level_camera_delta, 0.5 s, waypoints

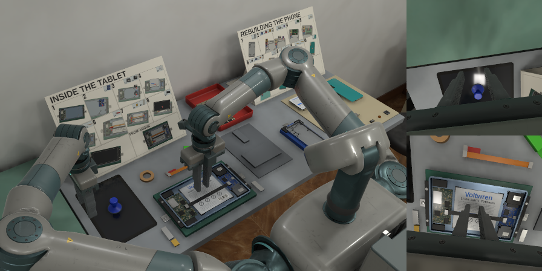R 25 975 866, 0 100 0, 81 0 59, 21. L -303 952 756, 0 100 -1, -59 0 81, 50. Camera 1022, 2 66 75, 100 -3 0

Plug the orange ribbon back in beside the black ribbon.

R400515572500500500500 L500500500
